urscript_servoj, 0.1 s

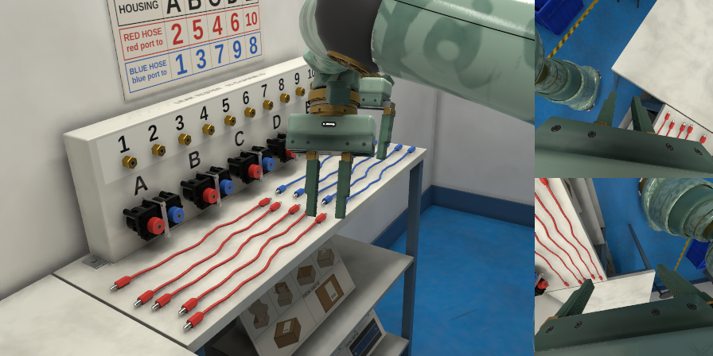R joints 113 76 -110 116 -93 79 -62, 415 -294 243, 7 41 -91, -96 27 4, 110. L joints 114 -19 -112 68 -112 125 -54, 408 -53 250, 0 50 -87, 100 0 -1, 27. Torso joints 356. Base. Camera 292 531 554, 29 -87 -40, -96 -29 -6
servoj([1.9675, 1.3300, -1.9123, 2.0242, -1.6231, 1.3791, -1.0741]) # right
rq_move(0) # right
servoj([1.9832, -0.3379, -1.9634, 1.1930, -1.9520, 2.1882, -0.9460]) # left
rq_move(193) # left
set_torso([0.356])
set_base([0.000, 0.000, 0.0000])

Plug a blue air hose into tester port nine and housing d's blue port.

servoj([2.0210, 1.2819, -1.9822, 2.0197, -1.8743, 1.5804, -1.1771]) # right
